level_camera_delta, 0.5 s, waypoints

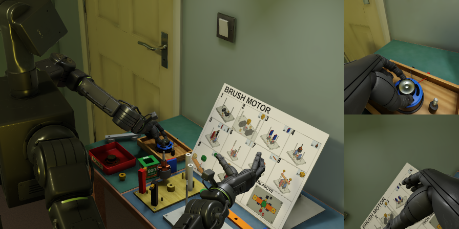R 167 634 1020, -2 -16 99, 100 -1 2, 81, tips 13 -10 103, 18 89 104, 3 90 105, -11 90 102, -24 88 86. L -28 843 1459, 57 82 -4, -7 0 -100, 18, tips 12 -19 104, 17 -61 106, 6 -38 52, -9 -36 47, -18 -35 43. Base. Camera 884, 0 45 89, 100 0 0

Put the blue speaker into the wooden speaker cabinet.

R500500500 L500506500500500500484t505478494i499525490m500500500r500500500l500500500 B500500500
